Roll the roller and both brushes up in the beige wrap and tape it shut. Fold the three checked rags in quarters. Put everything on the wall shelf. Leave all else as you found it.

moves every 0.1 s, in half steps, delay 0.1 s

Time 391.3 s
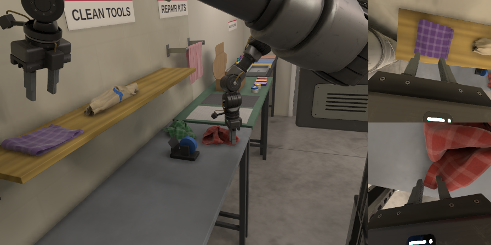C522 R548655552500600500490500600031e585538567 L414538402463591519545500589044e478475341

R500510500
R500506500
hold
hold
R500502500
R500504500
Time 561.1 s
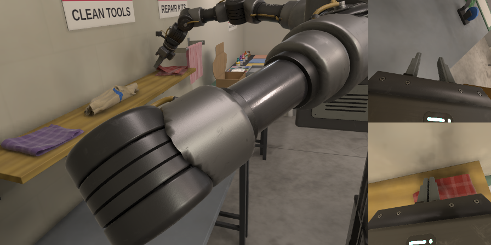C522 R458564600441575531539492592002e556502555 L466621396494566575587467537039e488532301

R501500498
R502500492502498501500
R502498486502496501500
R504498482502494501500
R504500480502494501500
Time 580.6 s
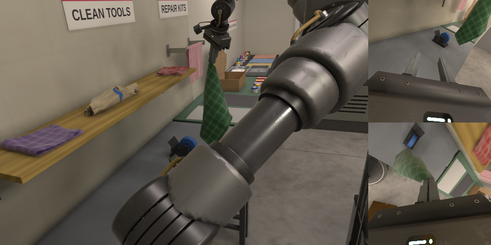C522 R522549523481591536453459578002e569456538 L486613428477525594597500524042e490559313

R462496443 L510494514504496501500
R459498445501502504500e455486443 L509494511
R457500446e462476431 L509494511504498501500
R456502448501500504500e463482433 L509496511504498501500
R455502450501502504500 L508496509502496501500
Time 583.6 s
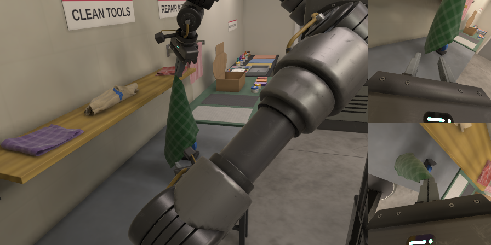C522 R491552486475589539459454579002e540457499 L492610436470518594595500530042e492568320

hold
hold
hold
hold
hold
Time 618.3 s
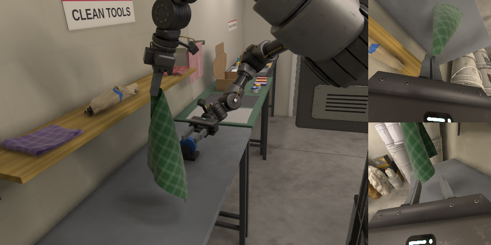C522 R495608472446513417416500554042e573555556 L474552434468593515514520403002e491455371

R493498496500492500500 L503498497495528503500
R493498496500494500500 L504498499493530502500
R494500494500492500500 L504498499493530502500
R493500496500492500500 L505498497493530502500
R493500496500492500500 L503498497495528503500
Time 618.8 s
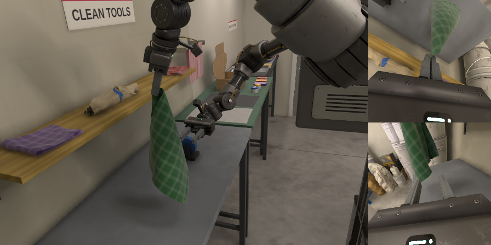C522 R493608471452513413412500548042e569554555 L475551433470594518486514402002e490454368

R495498496500492500500 L503498497495528503500
R495498496502494501500 L505498497496522501500
L504498499497514501500
R498500499500498500500 L502500501498506499500
L500500500498502499500
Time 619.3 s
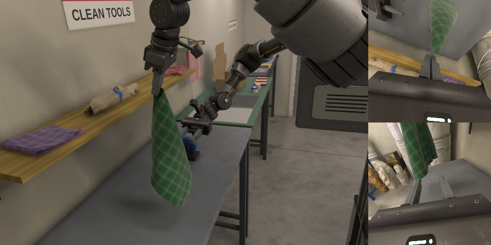C522 R492608470456514411410499544042e567554554 L476551433472594520470511405002e490455366

hold
hold
hold
hold
hold
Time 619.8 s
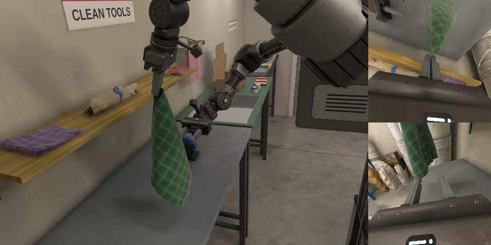C522 R492608470457513411410500544042e567554554 L476551433472594519470511405002e490455366

L501498498
hold
hold
hold
hold
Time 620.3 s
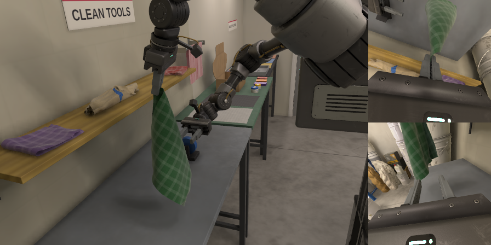C522 R492608470457513411410500544042e567554554 L476551433472594519470511405002e490454366

hold
hold
hold
hold
hold
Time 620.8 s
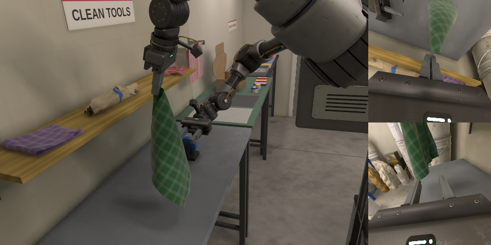C522 R492608470457513411410500544042e567554554 L476551433472594519470511405002e490454366

hold
hold
hold
hold
hold
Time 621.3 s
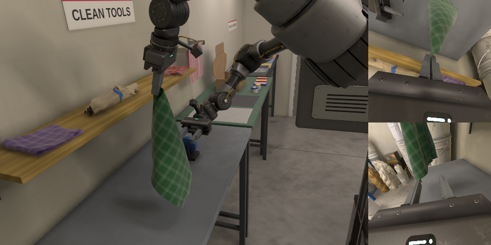C522 R492608470457513411410500544042e567554554 L476551433472594519470511405002e490454366

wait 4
R496498494500500500497
R489498490500498500500
R480496483503496499500
R471494478503496499500
R468492475503494499500
R468492475501494498497
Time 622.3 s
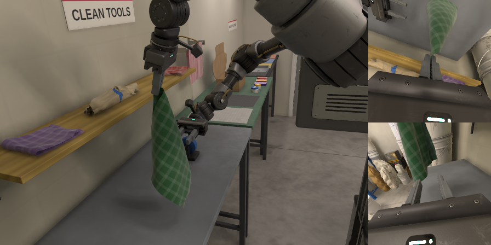C522 R487607466459515410409500541039e561553550 L476551433472594519470511405002e490454366

R468492475500494500500
R471492474503494499500 L502500501
R468492475503496499500
R468492475502496501497
R471494474503494499500
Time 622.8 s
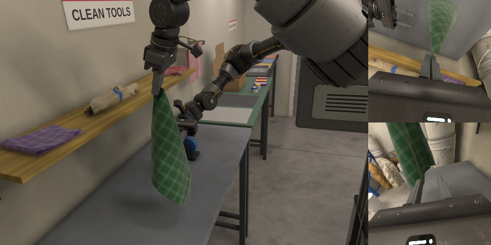C522 R479605459464516408407500536032e552553543 L476551433472594519470511405002e490454366

R470492476503494499500
R476494482
R485496489500498500500
R494498494
hold
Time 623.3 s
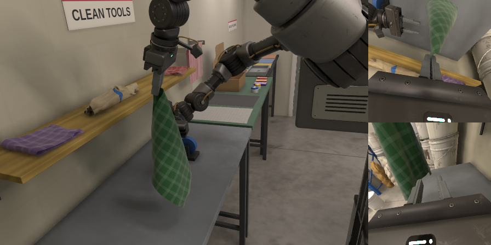C522 R472603454468517407405500532033e547552538 L476551433472594519470511405002e490454366

hold
hold
hold
hold
hold
hold
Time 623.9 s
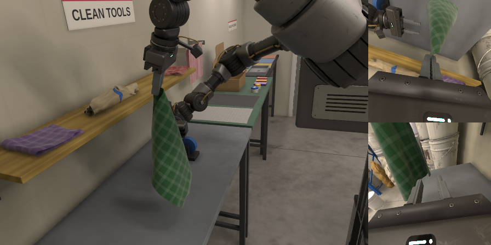C522 R472603454468517407405500533033e547552538 L476551433472594519470511405002e490454366

hold
hold
hold
hold
hold
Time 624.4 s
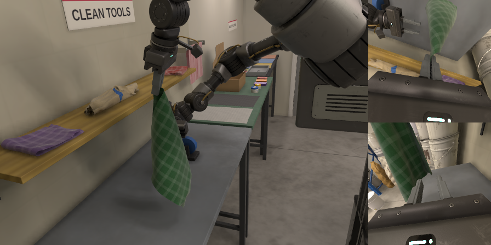C522 R472603454468517407405500533033e547552538 L476551433472594519470511405002e490454366

hold
R497500495
R495500490
R494502481
R491504476500500500497
R490504472
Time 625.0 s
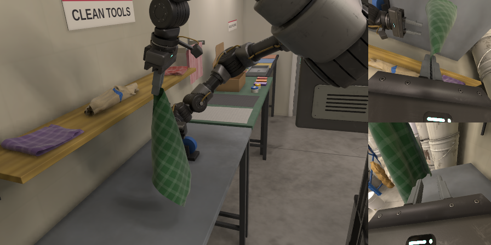C522 R471604451468517407405500532033e545554535 L476551433472594519470511405002e490454366

R490504473
R490504473
R490504473
R490504473
R490502473
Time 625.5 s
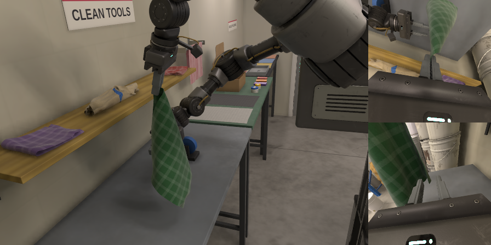C522 R468605443468517407405500532030e542555530 L476551433472594519470511405002e490454366

R492502479
R496502486
R497502495
hold
hold
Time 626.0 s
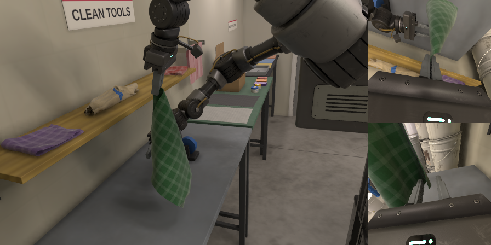C522 R467606440468517407405500532030e540556527 L476551433472594519470511405002e490454366

hold
hold
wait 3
R500498500500500500491
hold
hold
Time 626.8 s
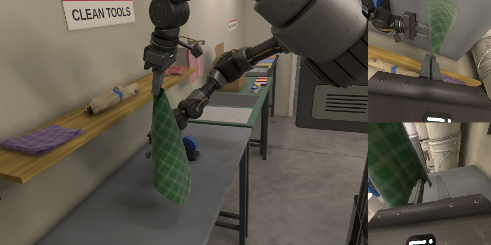C522 R467605440468517407405500532030e540556527 L476551433472594519470511405002e490454366

hold
R503500499500500500492
hold
R500500500
hold
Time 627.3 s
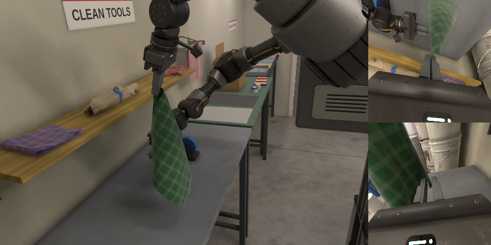C522 R467605440468517407405500533013e540556527 L476551433472594519470511405002e490454366

R500500500500500500496
hold
R500500500500500500493
hold
hold
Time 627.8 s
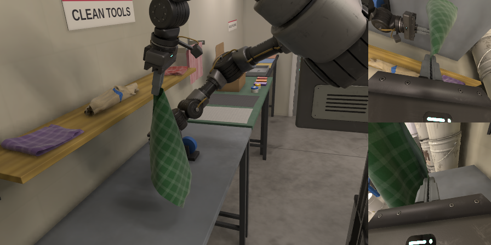C522 R467605440468517407405500533002e540556527 L476551433472594519470511405002e490454366

hold
hold
hold
hold
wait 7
R506498506505502497500e498480512 L498502499501496498500
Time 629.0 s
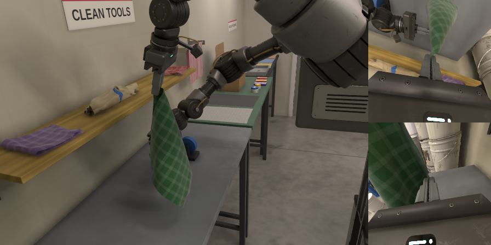C522 R467605440468517407405500533002e540556527 L476551433472594519470511405002e490454366

R516496516510504495500 L496504501501492496500
R527494528518506491500 L493506502502484492500
R534492536523508487500 L491508503503478490500e495506503
R537490542528510486500 L491510503503476490500
R539490540528508486500 L491512501503476490500
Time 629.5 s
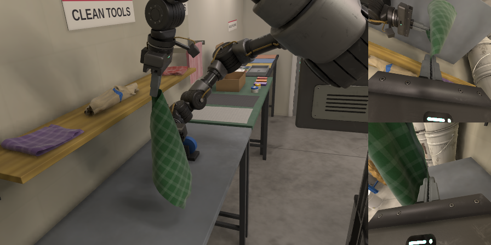C522 R473604447464533413408502538002e543542539 L474553433476595518483514402002e488456367

R539488540528508486500 L489514501506474489500
R538486540528510486500 L487516502506474489500
R538482540528510486500 L489518503504474489500
R536478537528510484500 L490520505504474489500
R534478536528510484500e498416506 L490522505504474489500
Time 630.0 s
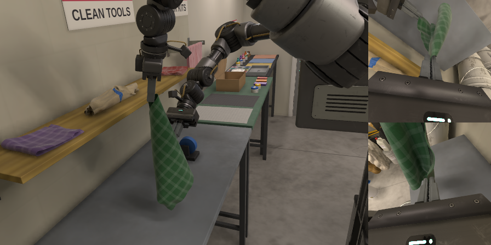C522 R483600458463559428412502548002e546523547 L471557434482597516509518402002e484462367

R534476536528510484500 L490524505504474489500
R533474534530510485500 L491524503504474489500
R533472534530510485500 L490524505506474489500
R531472533528510484500 L490526505506474489500
R530472531528510484500 L489528507504474489500
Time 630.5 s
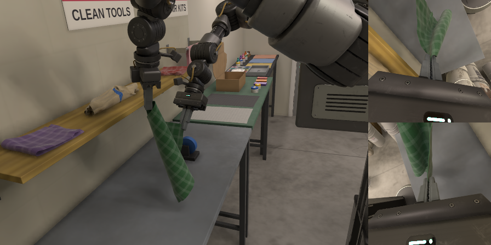C522 R492593468466580450417500556002e546501546 L468564435488598517534520408002e480469368

R528470530528510486500 L491528508504474489500
R527468532530510485500 L493530508504474489500
R526468530528512484500 L493530508504474489500
R525468527528512484500 L493530508504474489500
R525468527528510484500e490430442 L493530508504474489500
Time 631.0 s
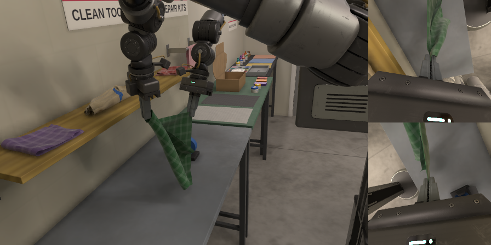C522 R500585477474594476423495564002e544482536 L466572438495598518558517420002e476477369

R523468526528510486500 L495528509504474489500e490526505
R518474521523508488500 L496522507502480492500e492518504
R512482514515506492500 L497514503503488497500e496512501
R508490509508504496500 L499508502501494498500
hold
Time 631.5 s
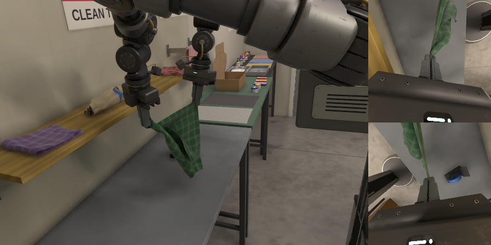C522 R504578482482598497427489568002e543471526 L465578439499598520572515432002e474482370

hold
hold
R500500500
hold
R500500500
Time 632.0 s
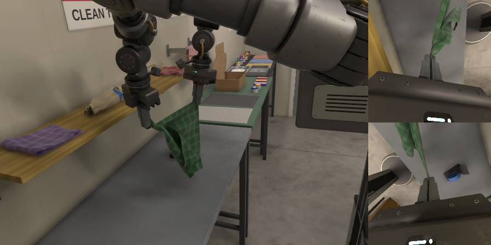C522 R505578482483598497427489568002e543471526 L465578439499598520572514432002e474482370

hold
hold
hold
hold
hold
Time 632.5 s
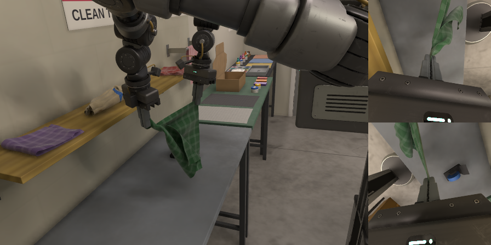C522 R505578482483598497427489568002e543471526 L465578440499598520572514432002e474482370

hold
hold
hold
hold
hold
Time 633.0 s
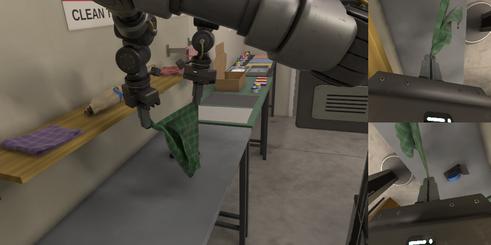C522 R505578482483598497427489568002e543471526 L465578439499598520572514432002e474482370

hold
hold
hold
hold
hold
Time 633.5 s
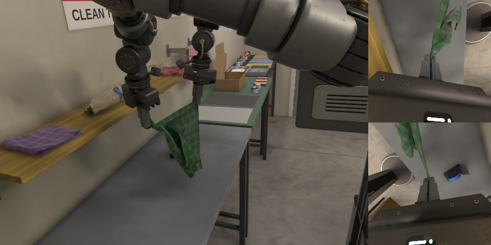C522 R505578482483598497427489568002e543471526 L465578439499598520572514432002e474482370

hold
hold
hold
hold
hold
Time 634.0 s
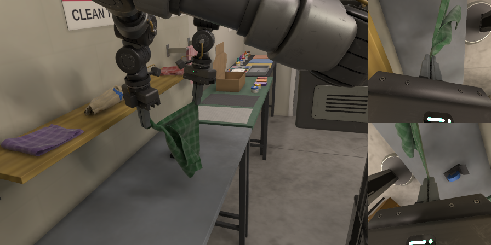C522 R505578482483598497427489568002e543471526 L465578439499598520572514432002e474482370

hold
hold
hold
hold
hold
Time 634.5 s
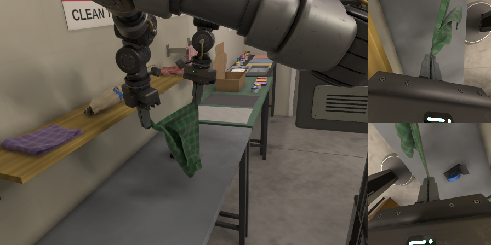C522 R505578482483598497427489568002e543471526 L465578439499598520572514432002e474482370

hold
R497504495497500503500 L501494498497498501500
R493510489490500505500 L503486497495498503500
R485518480482500511500 L508476494490498505500
R481524475475500517500 L513468494484498505500
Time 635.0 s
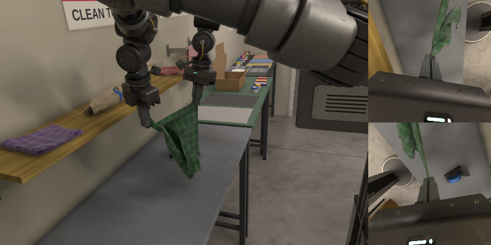C522 R503579480480598492427491568002e543475529 L465576439498598517572513432002e475479372

R480526472471498518500 L515464494482498505500
R478524470469498517500 L515464494484498505500
R476524469470500520500 L513464494484498505500
R477524467472502520500 L511466491484498505500
R477524467472502520500 L512466489485498508500
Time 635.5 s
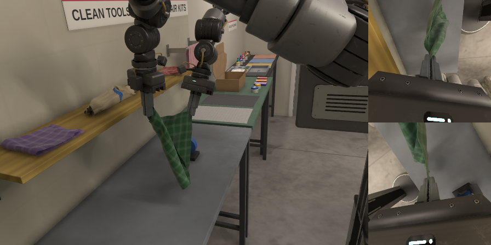C522 R498586473465588468428497569002e545493543 L469566437493600502573507432002e482470380

R479524468472502520500 L514466490487500508500
R479524468474504523500e515584532 L513468492489500509500
R479522468475504524500e515588526 L513470494492498510500
R480524466475506525500e516594522 L511472493492500510500
R481524467477506524500e520600517 L511474493492500510500
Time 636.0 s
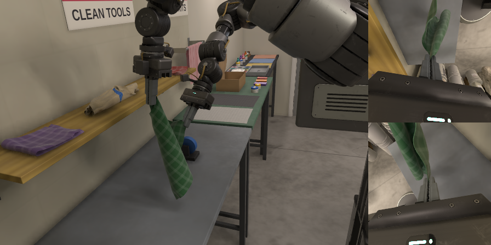C522 R492593464449570450430500571002e549515550 L472558435484598492573506432002e488462385

R485518476483506520500e517578512 L508478494495500509500
R490510486487504513500 L508484496498500506500
R496506492494502506500
hold
hold
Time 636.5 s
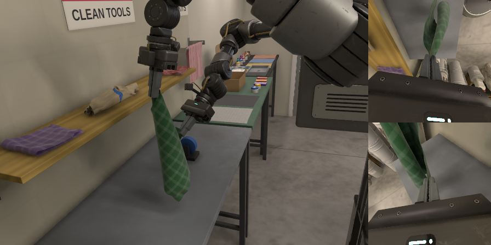C522 R489596459439556445433500574002e551527551 L474554434478597489573508432002e491459386

hold
hold
hold
hold
hold
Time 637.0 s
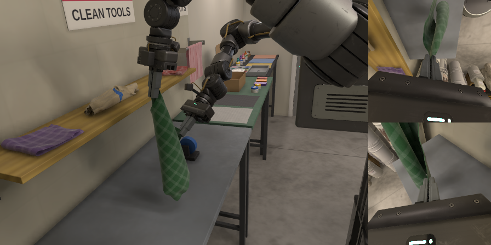C522 R489596459439557445433500574002e551527551 L474554434479597489573508432002e491459386

R502498501500500500534
R503498503
R503500503
R503500503
R504500501
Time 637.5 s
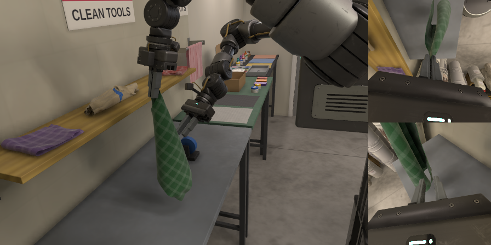C522 R489596460439557445433500574035e552527552 L474554434479597489573508432002e491459386

R504500501
R507504504497502503500
R514508509493504508504 L500498500500498500500
R524512516487504513500 L502498501497494501500
R532516525484506518505 L504496501497486501500
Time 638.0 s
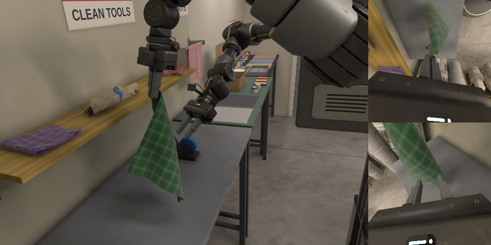C522 R492597461436552444434500575040e558534555 L473554434479597489573508433002e491459387

R535518528482508522500 L504494499497476503500
R536522524480508523500 L504494499494468504500
R532528511479508525500 L506494496494464504500
R525530500481508527500 L506494496494464504500e520494528
R518526495484506522500 L504494495494464504500
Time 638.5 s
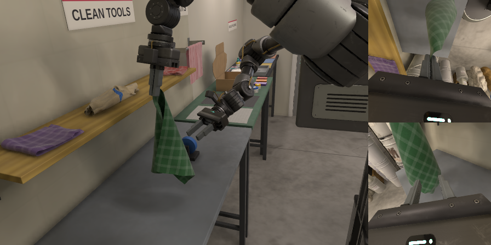C522 R501604467424528441439501579042e577557557 L475552433480596479588508453002e494459393

R514518496489504513500 L505494497496464505500e524492529
R507508498496502507500 L505496497496464505500e523490526
L503494499497464503500
L501496498497464501500
L501500498497464501500
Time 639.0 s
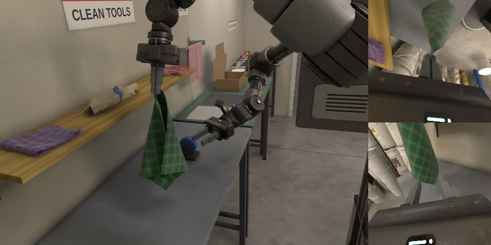C522 R503607466421517442441500581042e580563555 L476551433485594469598511485002e498458399

L499500497500464500500e505504512
L499500497500464500500e510498509
L503498499500462500500
L502498501500462500500
L500500500500464500500
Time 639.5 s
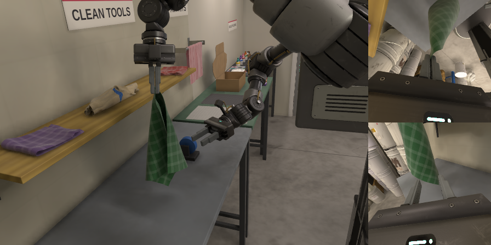C522 R503607466421517442441500581042e580563555 L476551433496594466597511520002e498460402

L498502499500464500500e497506503
L500500500500464500500
L502498501499464502500e497504501
L503500499500464500500
L500500500500462500500
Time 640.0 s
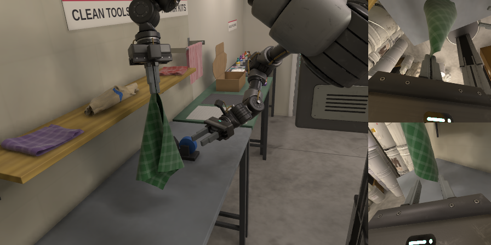C522 R503607466421517442441500581042e580563555 L476551433508594466585511551002e496462402

L500500500500462500500e490506492
L498500499500464500500
L501500498500464500500e490502486
L501500498500462500500
L501498498500464500500
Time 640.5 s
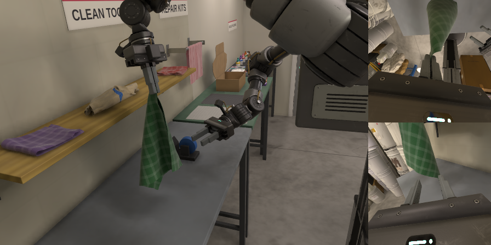C522 R503607466421517442441500581042e580563555 L476551433519594471562511577002e493464399

L500500500500464500500e485506480
L500500500500464500500
L500500500500466500500
L500500500500478500500
hold
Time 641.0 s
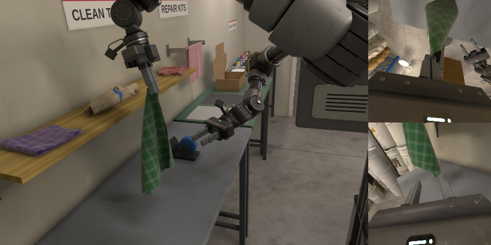C522 R503607466421517442441500581042e580563555 L476551433527594478534511593002e489466394

R500500500
hold
hold
hold
L501500498500484500500
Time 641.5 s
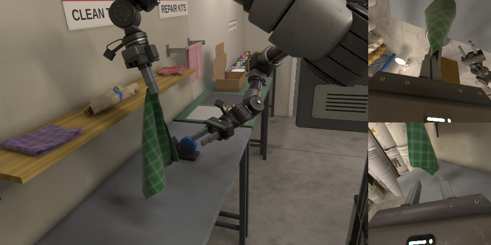C522 R503607466421517442441500581042e580563555 L476551433528594479533512594002e489466394

L500500500500468500500
L500500500500464500500e483506467
L499498497500464500500
L501498498500462500500e487500462
L502500501500462500500
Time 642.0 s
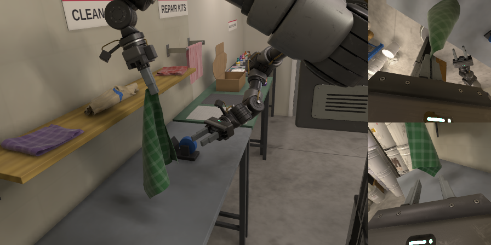C522 R503607466421517442441500581042e580563555 L476551433532594487505512599002e485468386

L502500501502464501500
L500500500502464501500
L498500499500462500500
L500500500500464500500
L500498500500464500500
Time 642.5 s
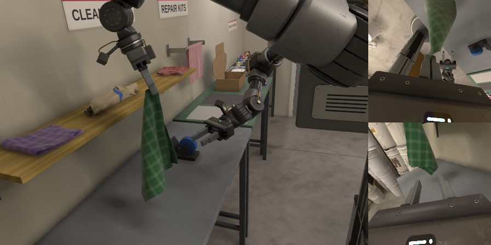C522 R503607466421517442441500581042e580563555 L476551433534594499471511595002e479472375

L500498500500464500500
L500498500500462500500
L502500501500462500500
L500500500500464500500
L500500500500464500500
